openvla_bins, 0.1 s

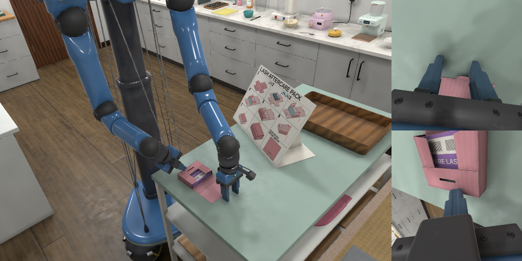R -56 150 1272, 48 40 78, -52 84 -12, 0. L 132 239 1175, 10 83 55, -73 44 -53, 44. Base. Camera 897, -8 -81 -58

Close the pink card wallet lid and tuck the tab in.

128 128 128 128 128 128 1 127 127 129 128 128 128 119 128 128 128
